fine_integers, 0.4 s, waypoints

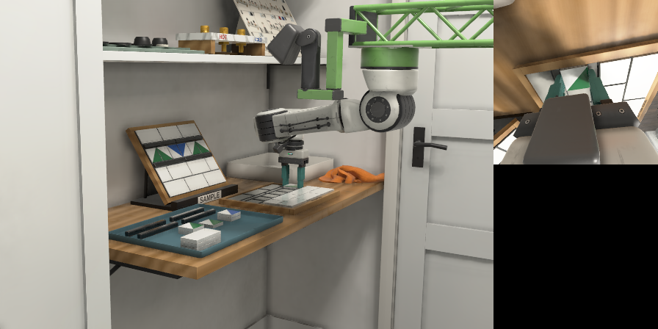R 812 -344 33, 0 0 -100, -100 -7 0, 48. Base. Camera -282 1457 438, 58 -80 -16, -81 -58 1
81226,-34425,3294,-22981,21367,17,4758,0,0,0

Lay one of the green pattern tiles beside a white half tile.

81224,-34401,3263,-22972,21345,-4,6258,1,-4,2
